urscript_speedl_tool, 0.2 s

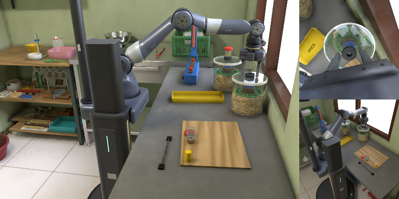R 475 476 1307, 0 100 1, 84 1 -54, 58. Base. Camera 681, -2 41 91, 100 5 0

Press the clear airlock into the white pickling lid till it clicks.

speedl(in_tool([-0.018, -0.004, -0.089, 0.00, -0.02, 0.00]), a=5)
rq_move(120)
set_base([0.000, 0.000, 0.00])
